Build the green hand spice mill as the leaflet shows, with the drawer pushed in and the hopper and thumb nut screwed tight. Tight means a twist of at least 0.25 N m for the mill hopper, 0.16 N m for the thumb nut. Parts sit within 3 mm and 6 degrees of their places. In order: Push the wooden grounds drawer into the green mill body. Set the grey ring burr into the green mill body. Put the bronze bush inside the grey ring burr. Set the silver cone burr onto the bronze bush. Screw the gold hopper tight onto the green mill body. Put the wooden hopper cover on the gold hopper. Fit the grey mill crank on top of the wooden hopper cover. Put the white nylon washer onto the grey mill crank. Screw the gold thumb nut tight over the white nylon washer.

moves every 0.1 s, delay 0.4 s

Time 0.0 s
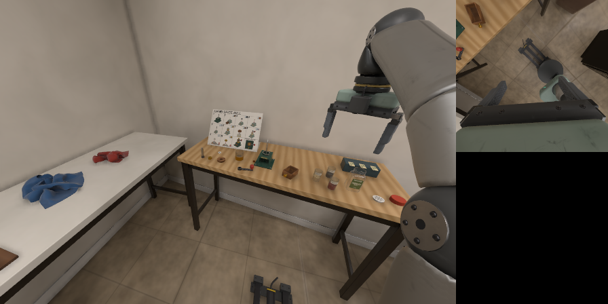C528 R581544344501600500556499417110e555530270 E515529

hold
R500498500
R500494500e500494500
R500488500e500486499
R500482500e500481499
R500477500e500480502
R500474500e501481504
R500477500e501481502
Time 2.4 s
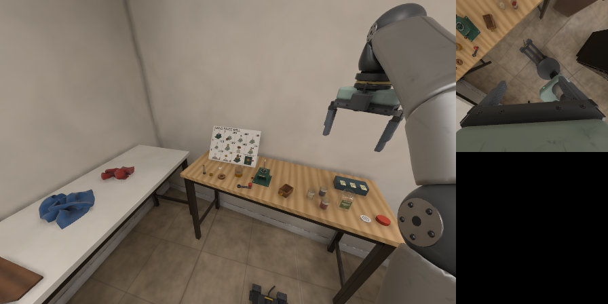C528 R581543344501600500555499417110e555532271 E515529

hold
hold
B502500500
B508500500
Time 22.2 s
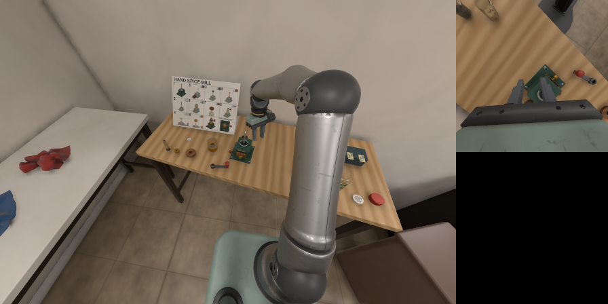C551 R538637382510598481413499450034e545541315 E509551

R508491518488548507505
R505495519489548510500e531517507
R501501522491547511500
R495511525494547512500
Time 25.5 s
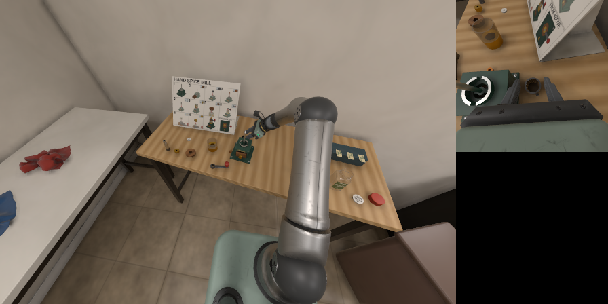C551 R526665414433572521529500596050e559565333 E509551

R498507501
R499504500
R500503500
hold
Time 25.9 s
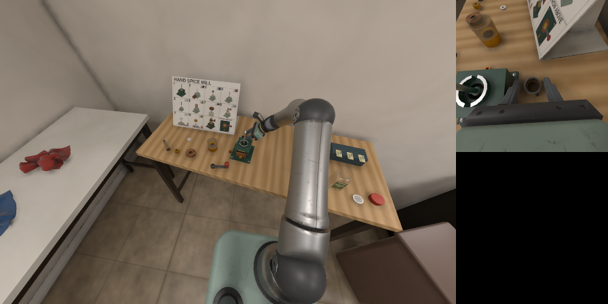C551 R525668414433572520529501596050e559567334 E509551

hold
R500500501500500500460
R500500500500500500460
R500500500500500500460
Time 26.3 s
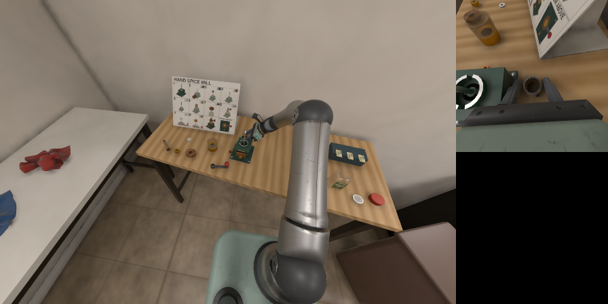C551 R525670415433572520529500596050e559568335 E509551

R500500500500500500490
R500500500500500500490
R500500500500500500490
hold
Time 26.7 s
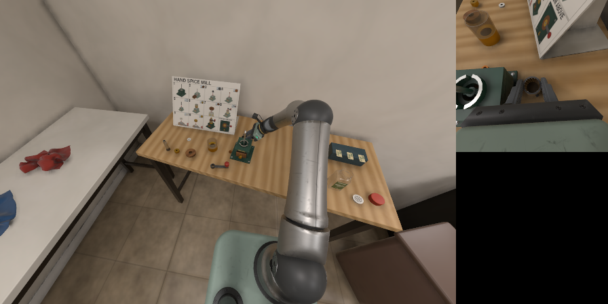C551 R525670415433572520529500596037e559568335 E509551

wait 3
R500489499
R499477497
R499464496
R499457495
R499452494500501500500
R498451492500503500500
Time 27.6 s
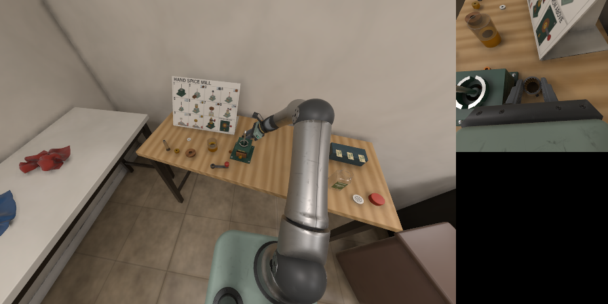C551 R525668414433572520529501596037e558567334 E509551

R497453487500508500500
R497456481500515500500
R496461475500523500500
R495469471499527500500
